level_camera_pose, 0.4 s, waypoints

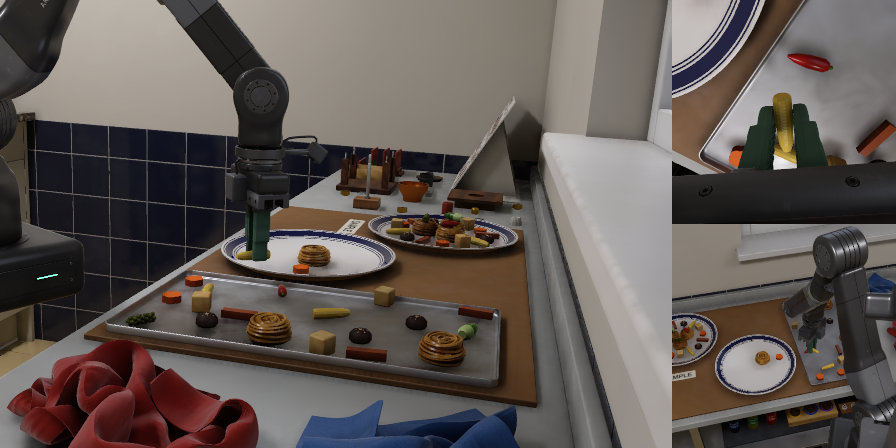R -100 282 1027, 0 100 0, 47 0 -88, 14. Base. Camera 356, 1 22 97, 100 -6 0
R475571507500600500547500412014 B500500500

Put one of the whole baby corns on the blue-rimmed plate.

R472572543500600500524500403012
